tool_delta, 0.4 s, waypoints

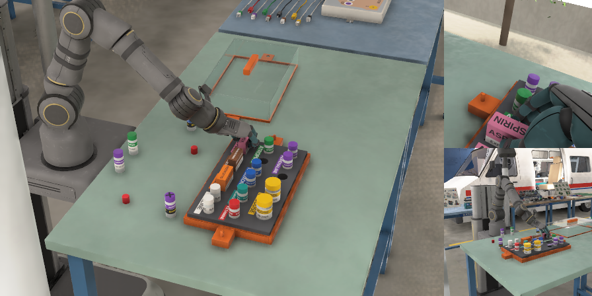R 51 1067 1540, 21 85 47, 94 -4 -35, 16, tips 12 25 104, 17 53 105, 3 53 105. Camera 1120, 0 58 82, 100 1 0

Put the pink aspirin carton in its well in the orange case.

R503500495500500500508t500495500i500505500m500505500
